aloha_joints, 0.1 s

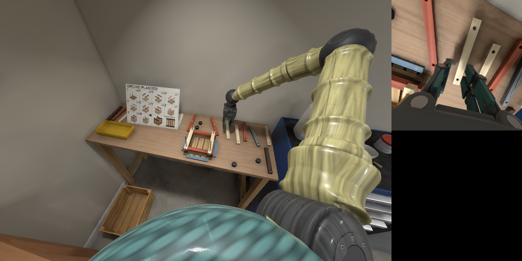R joints 129 55 12 97 113 46 -129, 672 -569 82, -1 0 -100, -55 -83 0, 31. Torso joints 793. Base. Head -27 46. Camera 123 -39 783, 62 -31 -72, -45 -89 0
[2.245, 0.962, 0.201, 1.698, 1.969, 0.803, -2.249, 0.28, 0.793, 0.000, 0.000, 0.000, -0.472, 0.803]

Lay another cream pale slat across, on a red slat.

[2.180, 0.972, 0.227, 1.646, 1.960, 0.770, -2.289, 0.28, 0.793, 0.000, 0.000, 0.000, -0.471, 0.803]
